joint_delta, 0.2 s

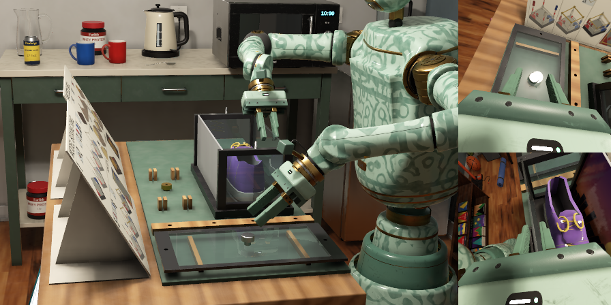R joints 100 24 -93 106 -97 50 -24, 451 85 159, 0 71 -71, 100 0 0, 21. L joints 80 83 -84 105 -138 40 32, 575 463 98, 75 -1 -66, 0 -100 1, 50. Torso joints 269. Base. Camera 936 1807 647, -21 -93 -29, -98 21 3

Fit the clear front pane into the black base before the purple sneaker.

R500500500501498499502513
